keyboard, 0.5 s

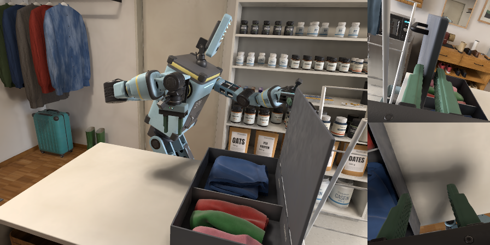R -32 384 935, -1 100 0, -95 -1 31, 50. L 506 278 1047, -31 -1 -95, -95 -5 31, 16. Base. Camera 1467, 1 35 94, 100 -4 0

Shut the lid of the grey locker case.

L> a29 f2 w9 k2 l6 x3
